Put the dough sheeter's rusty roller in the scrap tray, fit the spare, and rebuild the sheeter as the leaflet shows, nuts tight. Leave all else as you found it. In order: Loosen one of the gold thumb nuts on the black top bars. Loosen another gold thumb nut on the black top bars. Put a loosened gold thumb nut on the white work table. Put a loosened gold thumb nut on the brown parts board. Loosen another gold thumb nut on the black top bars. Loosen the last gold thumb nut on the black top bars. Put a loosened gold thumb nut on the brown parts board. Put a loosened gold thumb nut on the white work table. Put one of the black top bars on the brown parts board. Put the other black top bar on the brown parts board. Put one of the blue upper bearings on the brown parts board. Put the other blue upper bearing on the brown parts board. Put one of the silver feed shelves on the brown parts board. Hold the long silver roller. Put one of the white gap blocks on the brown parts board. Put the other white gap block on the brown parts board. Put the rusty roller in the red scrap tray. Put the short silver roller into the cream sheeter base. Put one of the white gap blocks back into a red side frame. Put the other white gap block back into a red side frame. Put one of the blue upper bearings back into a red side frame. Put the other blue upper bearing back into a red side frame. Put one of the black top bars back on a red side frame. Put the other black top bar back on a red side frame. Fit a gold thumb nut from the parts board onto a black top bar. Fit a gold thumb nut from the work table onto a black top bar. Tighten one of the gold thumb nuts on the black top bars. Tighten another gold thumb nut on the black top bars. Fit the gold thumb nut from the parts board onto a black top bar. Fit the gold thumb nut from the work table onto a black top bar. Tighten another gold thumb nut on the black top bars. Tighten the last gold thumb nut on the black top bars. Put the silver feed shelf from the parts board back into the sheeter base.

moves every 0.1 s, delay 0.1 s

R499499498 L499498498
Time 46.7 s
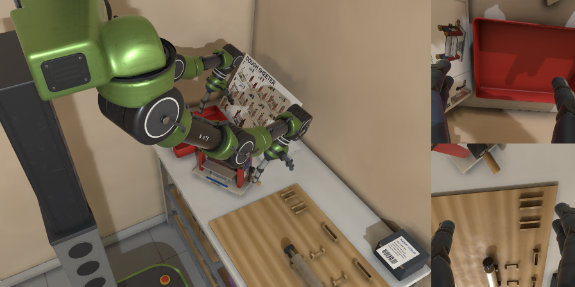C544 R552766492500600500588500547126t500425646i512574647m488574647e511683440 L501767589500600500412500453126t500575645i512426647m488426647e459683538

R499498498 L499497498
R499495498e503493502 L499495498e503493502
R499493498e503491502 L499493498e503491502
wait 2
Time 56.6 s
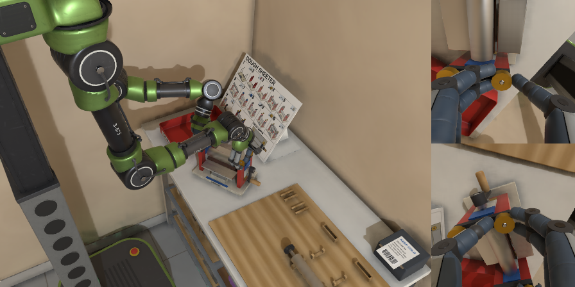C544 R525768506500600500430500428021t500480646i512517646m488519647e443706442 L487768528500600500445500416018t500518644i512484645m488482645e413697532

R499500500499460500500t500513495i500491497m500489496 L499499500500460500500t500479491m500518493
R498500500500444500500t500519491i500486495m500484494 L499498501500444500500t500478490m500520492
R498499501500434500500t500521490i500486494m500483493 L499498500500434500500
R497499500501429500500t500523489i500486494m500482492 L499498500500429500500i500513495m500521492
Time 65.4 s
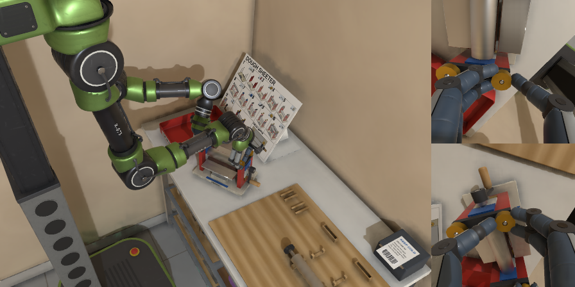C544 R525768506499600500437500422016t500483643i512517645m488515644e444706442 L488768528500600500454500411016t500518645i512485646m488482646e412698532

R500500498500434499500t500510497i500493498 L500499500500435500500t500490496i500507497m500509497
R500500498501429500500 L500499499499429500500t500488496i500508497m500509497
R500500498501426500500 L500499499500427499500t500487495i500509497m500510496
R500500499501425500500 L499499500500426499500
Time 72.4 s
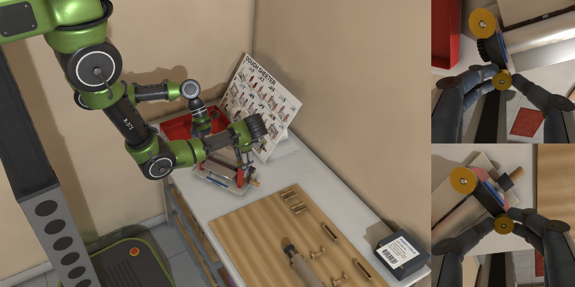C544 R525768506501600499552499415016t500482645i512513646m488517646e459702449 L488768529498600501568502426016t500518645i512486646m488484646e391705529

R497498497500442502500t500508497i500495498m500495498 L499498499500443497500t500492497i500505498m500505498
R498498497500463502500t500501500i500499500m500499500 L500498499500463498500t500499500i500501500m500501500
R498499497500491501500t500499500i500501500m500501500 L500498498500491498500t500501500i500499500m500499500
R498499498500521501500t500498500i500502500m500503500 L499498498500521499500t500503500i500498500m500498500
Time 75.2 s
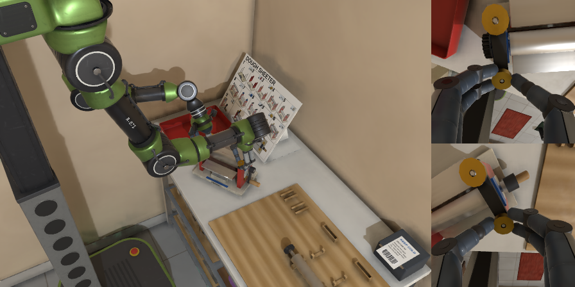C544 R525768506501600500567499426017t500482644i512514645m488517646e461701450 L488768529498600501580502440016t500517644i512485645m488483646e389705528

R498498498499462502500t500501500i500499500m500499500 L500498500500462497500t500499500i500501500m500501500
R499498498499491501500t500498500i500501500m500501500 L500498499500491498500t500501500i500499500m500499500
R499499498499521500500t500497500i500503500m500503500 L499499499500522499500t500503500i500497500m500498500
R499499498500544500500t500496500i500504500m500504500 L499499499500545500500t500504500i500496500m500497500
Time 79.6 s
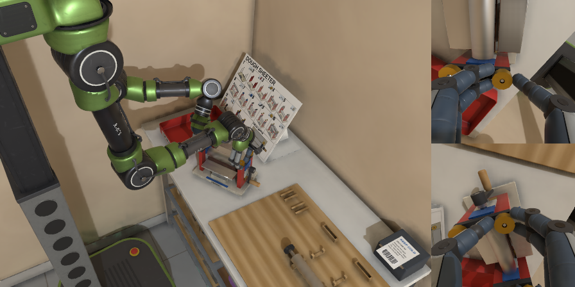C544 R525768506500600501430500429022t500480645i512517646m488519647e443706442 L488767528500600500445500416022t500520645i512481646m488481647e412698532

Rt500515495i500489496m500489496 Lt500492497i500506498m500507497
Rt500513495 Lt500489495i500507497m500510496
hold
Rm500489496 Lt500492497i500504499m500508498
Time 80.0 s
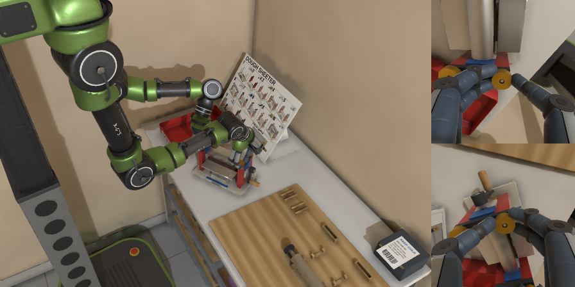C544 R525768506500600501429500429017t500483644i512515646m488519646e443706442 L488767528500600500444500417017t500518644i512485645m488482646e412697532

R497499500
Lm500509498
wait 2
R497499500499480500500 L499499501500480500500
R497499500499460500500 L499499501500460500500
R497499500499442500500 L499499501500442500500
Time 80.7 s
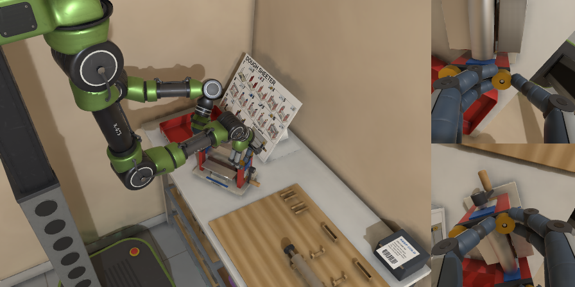C544 R525768506500600500432500427017t500483644i512515646m488518646e443706441 L488767528500600500448500415017t500518644i512485645m488482647e412698532

R497499501500433500500 L499499500500433500500t500490497i500504499m500509497
R497499500501428501500 L499499500500429499500t500488496i500505498m500510496
R496498500501425501500 L499499500499426499500t500487495i500506498m500511496
R496498500501424501500 L499499500499426499500
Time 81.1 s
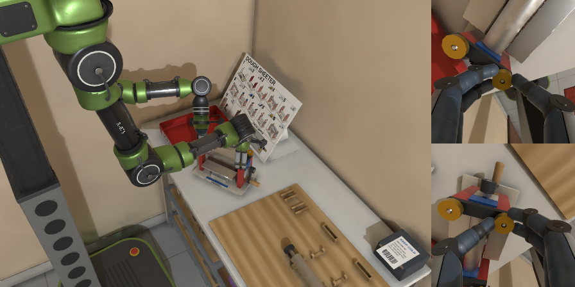C544 R525768506500600498492498400017t500482644i512514646m488517646e450705444 L488767529499600501513501401017t500518644i512486645m488483646e401702531

R496499499501424501500 L499499500500425499500
R497498498501427502500 L499499499500427498500
R497498498500430502500 L499499499500431498500
R497498498500442502500t500508498i500495499m500495499 L500499499500443497500t500493498i500503499m500506498
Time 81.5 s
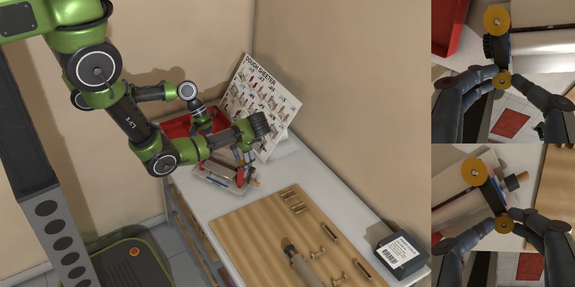C544 R525768506502600500568499427017t500482644i512514646m488517646e461701450 L488767529498600501581502442016t500518644i512486645m488483646e389705528

R497498498500463502500t500501500i500499500m500499500 L500499499500464498500t500499500i500501500m500501500
R498499498500491502500t500499500i500501500m500501500 L500499498500491498500t500502500i500499500m500499500
R498499498500521501500t500497500i500502500m500502500 L499499498500521499500t500503500i500498500m500498500
R499500498500544500500t500496499i500503499m500503499 L499500498500544500500t500504500i500497500m500497500
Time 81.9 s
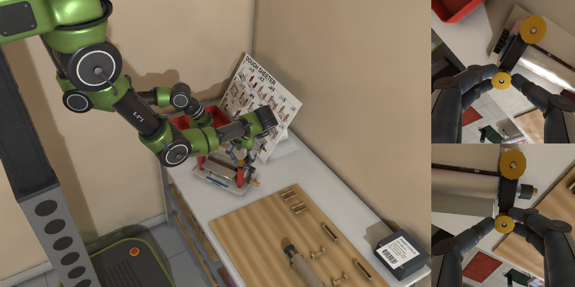C544 R524767506500600500594500466019t500481645i512516646m488519646e468697455 L488767529499600500599501485019t500519644i512485645m488481647e384706527

R499500499500560500500t500493500i500509500m500506500 L499500498500560500500t500507500i500492500m500493500
R499499499500568500500i500511500 L500499499500569499500t500507501i500490501
R499499500501572500500t500496501i500508501 L500498499499573499500t500504501i500492501
R499499501501574500500t500498501i500503500m500503500 L500498499499574499500t500502501i500496501
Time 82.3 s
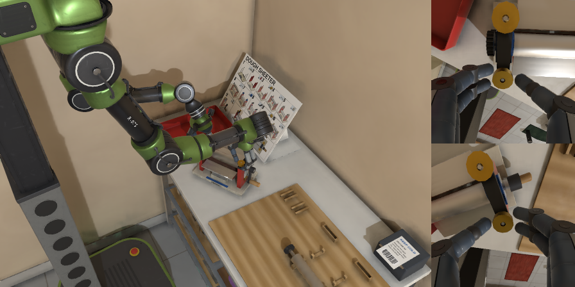C544 R525768506500600499562499422032t500475645i512523646m488524646e461701450 L487768529498600501576502435031t500525645i512478646m488475647e389705528

R499499501501574500500 L500498499498574499500
R499498501501573499500t500504500i500495500m500495500 L499498500498573500500t500495500i500505500m500506500
R500498500501570499500t500505500i500496500m500496500 L499498500499571500500i500504500m500504500
R500498501501566498500t500505499 L498498500499566501500t500495499i500504499m500504499
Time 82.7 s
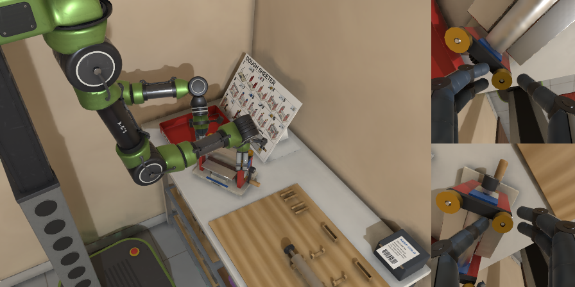C544 R525768505499600498485498401035t500474645i512525646m488525646e449705444 L488768529501600501505501400034t500526646i512475647m488474647e402702531

R500498501502549498500t500504500i500496500m500496500 L498499499499549501500t500495500i500505500m500505500
Rt500504500i500496500m500496500 Lt500496500m500505500
R499498501501511499500i500496500m500496500 L499499499500511501500t500501500i500504500
R499499500500501499500t500504500i500496500m500496500 L499499500501501500500t500499500i500501500m500501500
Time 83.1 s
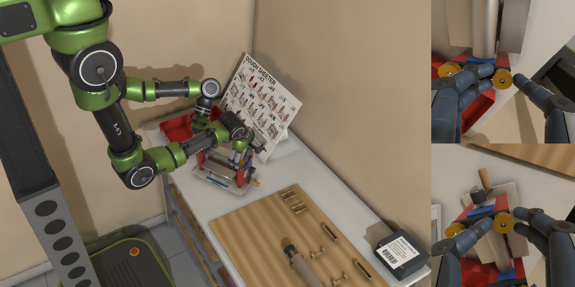C544 R525768506499600500432500426024t500479645i512520646m488520646e443706442 L487767528500600500448500415023t500520645i512480646m488480647e412698532

R498499500499483500500t500503499i500498499m500498499 L499499500501483500500t500494498i500503499m500504498
R498500500499462500500t500508497i500495498m500494498 L499499500500462500500t500490497i500505498m500506498
R498500500500445500500t500509496i500494498 L500499500500444500500t500493498i500504499m500505499
R498499500501434500500t500510496i500494498m500495498 L500499500500434500500t500493498m500505499
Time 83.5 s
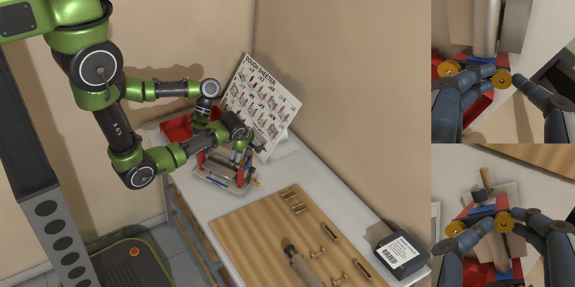C544 R525768506500600499442499418019t500481645i512517646m488517646e444706442 L488767528500600501459501409019t500519645i512483646m488482646e410699532

R498499500501429500500t500511495m500494498 L500499500500429500500t500492497i500504499m500506498
R498499500501426500500t500513495i500494498m500493498 L500499500500427499500t500490496i500505498m500507497
R498498500501426501500 L499499500500426499500t500489496i500506498m500508497
R498498499501426501500 L499499500500426498500t500487496i500507498m500509497
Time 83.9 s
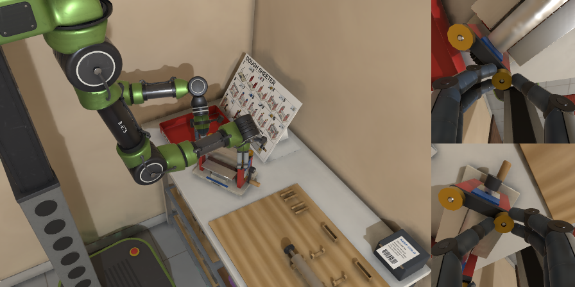C544 R525768506501600498513498401017t500482644i512515645m488516645e452704445 L488767529499600501532501405018t500519645i512483646m488483646e398703531

R498498499501427502500 L499499500500428498500t500486495i500508497m500510496
R498498499501429502500 L499499500500430498500
R498498499500440502500t500507498i500497499m500496499 L500498500500442498500t500493497i500505498m500506498
R498498499500462502500t500501500i500499500m500499500 L500498499500462497500t500499500i500501500m500501500
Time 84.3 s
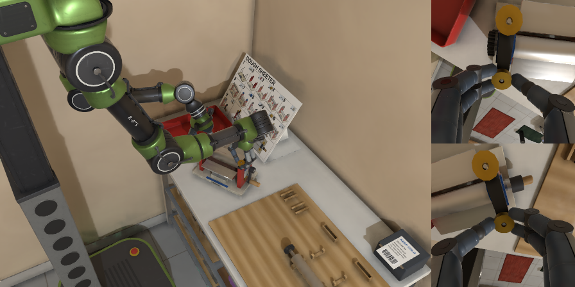C544 R525768506501600500580499440016t500482644i512515645m488516645e464699452 L488767529498600500590502457017t500518645i512484646m488483646e387705528

R499498499500490501500t500499500i500501500m500501500 L500498499500491498500t500502500i500498500m500498500
R499499499500521501500t500497500i500503500m500503500 L499499498500521499500t500503500i500498500m500498500
R499499499500544500500t500496500i500504500m500504500 L499499498500545500500t500504500i500497500m500497500
R499499499500560500500t500494500i500507500m500507500 L499500499500560500500t500506500i500493500m500493500
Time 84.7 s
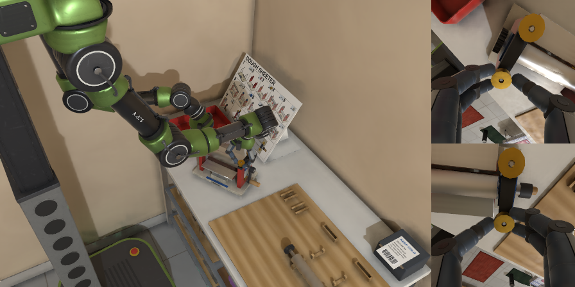C544 R524767506500600500592500461020t500480645i512517645m488518646e467698455 L488767529499600500598501479022t500520645i512481646m488481646e385706527

R499499500500568500500t500494500i500508500m500507500 L499499499500568499500i500493500
R499499500501572500500t500496501i500506501 L500499499499572499500t500504500
R499499501501573500500m500503501 L500498499499574499500
R499499500501574500500t500499501 L500498500498574499500
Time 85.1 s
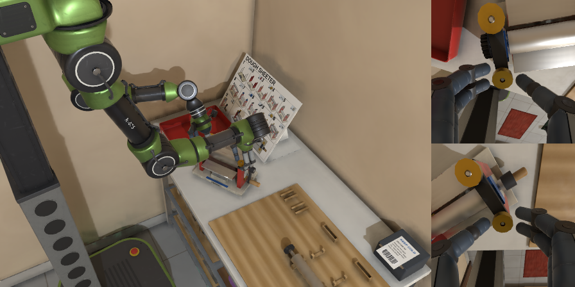C544 R525768506500600499545499411034t500474645i512525646m488525646e458702448 L487768529499600501562502421034t500526645i512475646m488475646e392704529

R499499500501573499500t500504500i500496500m500496500 L499498500498573500500t500496501i500504501m500505501
R500498500501571499500t500505500i500490500m500490500 L499499500499571500500t500493501i500507501m500507501
R500498501501566498500t500505500m500495500 L498499500499567501500t500496499i500503499m500503499
R500498502501549498500t500505500i500496500m500495500 L498498499500549501500t500496500i500504500m500505500
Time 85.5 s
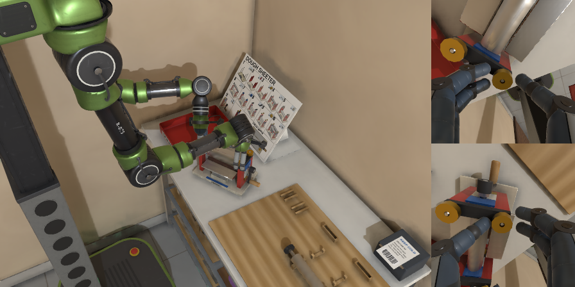C544 R525768505498600499466498406030t500476646i512522646m488522647e447705443 L488767529501600501485501401029t500524646i512477647m488477647e405701532

Rt500502500i500497500m500496500 Lt500495500i500505500m500505500
R499499501501511499500t500503498i500499499m500497499 L499499499t500496500i500504500
R499499500500501499500t500507497i500495498m500494498 L499499500500501500500t500499500i500501500m500501500
R498499500500483500500t500512495i500491497m500490496 L499500500500483500500t500496498i500502499m500505498
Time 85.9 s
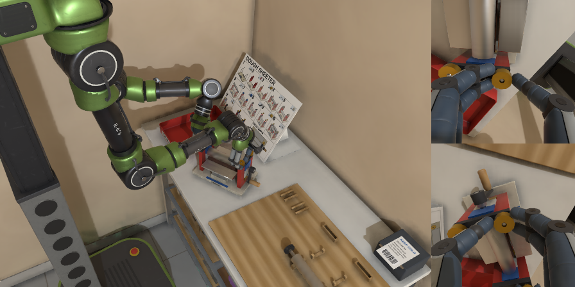C544 R525767506500600500431500428021t500479645i512517646m488518647e443706442 L487767528500600500446500416020t500519646i512482647m488481647e412698532

R498499500500462500500t500513495i500490497m500490496 L500500500500462500500t500491497i500506498m500509497
R498499500500444500500m500490497 L500499500500444500500t500488495i500508497m500511496
R498498500501434500500t500511496i500493497m500492497 L500499500500434500500t500488495
R498498500501429500500t500513495i500493497m500491497 L500499500500429499500t500487495i500506498m500510496
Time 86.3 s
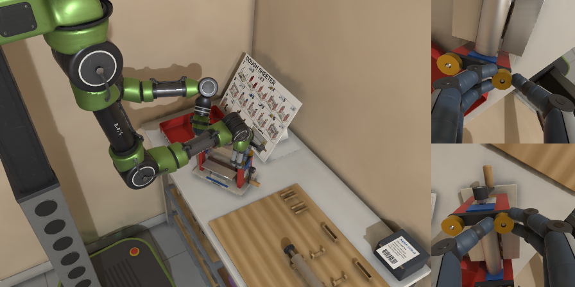C544 R525768506499600499456499410018t500481644i512515646m488516646e445705442 L488767529500600501474501403017t500518645i512485645m488483647e407700532

R497498501501427500500 L500498500499427499500
R497498500501426501500 L500498500499427499500
R497498500501425501500 L500498500500427499500
R497498499501427502500 L499498500500428498500
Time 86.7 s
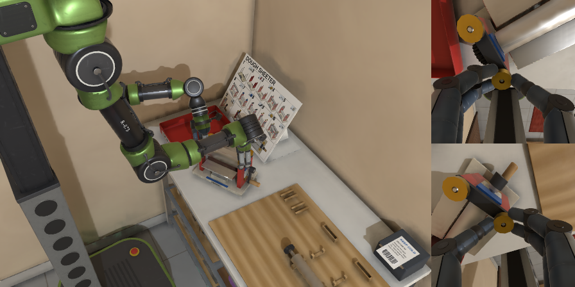C544 R525768506501600499532498405018t500481644i512515645m488516646e455703447 L488767529499600501551501414016t500517644i512485645m488483646e394704530

R497498499501429502500 L499498500500430498500
R497498499500441502500t500507498i500496499m500495499 L500498500500442497500t500493498i500504499m500506498
R498498499500462502500t500501500i500499500m500499500 L500498499500463498500t500499500i500501500m500501500
R498498499500491501500t500499500i500501500m500501500 L500498499500492498500t500502500i500499500m500499500
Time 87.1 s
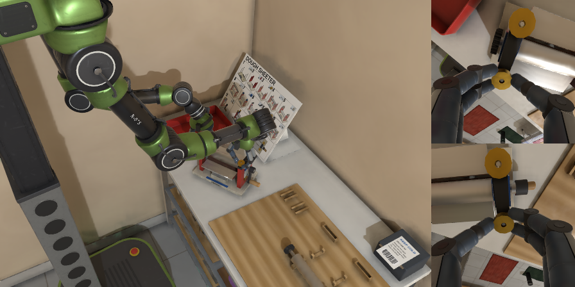C544 R525768506501600500589499455018t500481644i512515645m488516646e466698454 L488767529499600500596501473016t500517644i512485645m488483646e385706527

R498499499500523500500t500497500i500502500m500502500 L499499499500523500500t500503500i500498500m500498500
R499499499500547500500t500496500i500503500m500503500 L499499499500547500500t500504500i500497500m500497500
R499499499500562500500t500494500i500508500m500507500 L499499499500562500500t500507500i500493500m500493500
R500499500500569500500i500509500m500507500 L499499498499569499500t500507500i500492500m500493499
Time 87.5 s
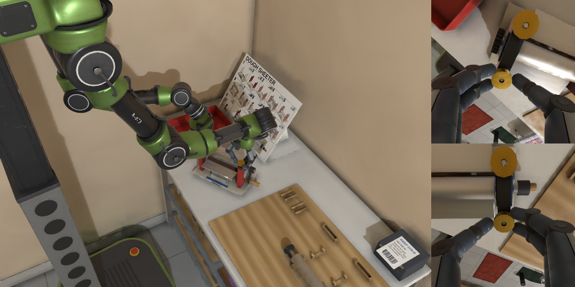C544 R524767506500600500585500448024t500478644i512518646m488519646e465699453 L488767529499600500594501465022t500520645i512482646m488480647e386706527

R499499501501572500500t500497501i500507500 L500499499499572499500m500495500
R499499501501574500500m500503500 L500499499499574499500t500502501i500496501
R499499501501574500500t500499501 L500499499499574500500t500501501
R499498500501573499500t500505500i500495500m500495500 L499498499499573500500t500495501i500505501m500506500
